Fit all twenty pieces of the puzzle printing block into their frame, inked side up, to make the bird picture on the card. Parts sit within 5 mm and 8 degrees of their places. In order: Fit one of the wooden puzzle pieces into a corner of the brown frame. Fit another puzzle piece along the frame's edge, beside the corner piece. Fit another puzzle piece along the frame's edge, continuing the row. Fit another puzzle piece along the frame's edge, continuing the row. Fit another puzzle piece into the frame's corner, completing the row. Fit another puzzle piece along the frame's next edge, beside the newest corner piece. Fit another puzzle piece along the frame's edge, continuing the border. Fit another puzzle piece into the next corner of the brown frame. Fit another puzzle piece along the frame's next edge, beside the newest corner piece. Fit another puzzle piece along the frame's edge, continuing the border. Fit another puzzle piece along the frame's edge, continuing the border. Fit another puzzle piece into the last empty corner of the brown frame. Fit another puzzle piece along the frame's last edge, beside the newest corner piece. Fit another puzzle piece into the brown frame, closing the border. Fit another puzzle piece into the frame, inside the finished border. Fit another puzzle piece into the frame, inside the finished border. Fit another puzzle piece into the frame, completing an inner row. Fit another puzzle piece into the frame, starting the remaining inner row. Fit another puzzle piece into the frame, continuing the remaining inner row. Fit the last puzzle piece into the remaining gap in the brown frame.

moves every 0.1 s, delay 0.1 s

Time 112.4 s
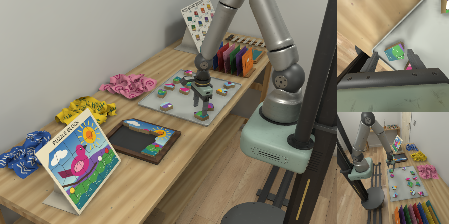C532 R538699575500600500462500592071e573557570

hold
hold
hold
R500505500
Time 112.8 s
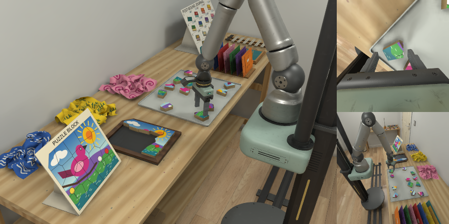C532 R538699575500600500462500593071e573557570

R500511500
R499513500
R500513500
R500510500
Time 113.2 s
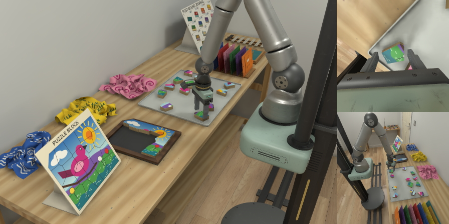C532 R538704575500600500462500593071e568560571

R500507500
hold
R500501501
hold
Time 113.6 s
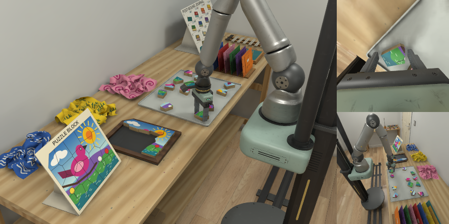C532 R538706575500600500462500593071e566561571

R500500500
R500500500500500500483
hold
R500500500
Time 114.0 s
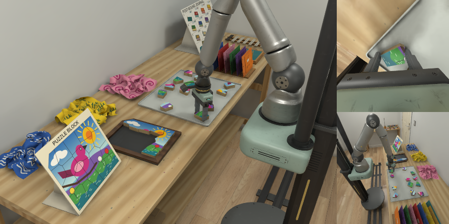C532 R538706575500600500462500593058e566561571

hold
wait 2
R500496500
R500491500
R498483498500501500500
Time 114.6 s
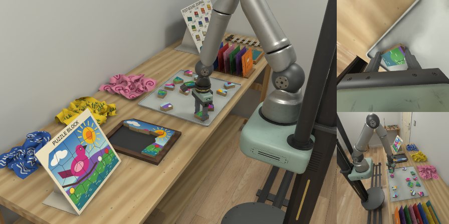C532 R538705575500600500462500593058e568560571

R494478495500503500500
R484482486500508500500
R471489475500514500500
R459495465500519499500e479504480
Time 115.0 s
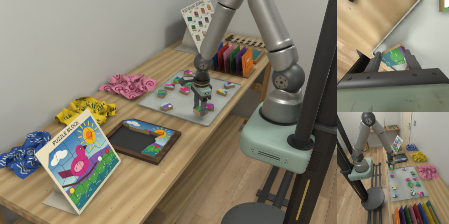C532 R533697571500600500471500596058e570556564

R453498460500523500500e472508478
R450500458500524500500
R450500457500524500500
R451500457500525501500
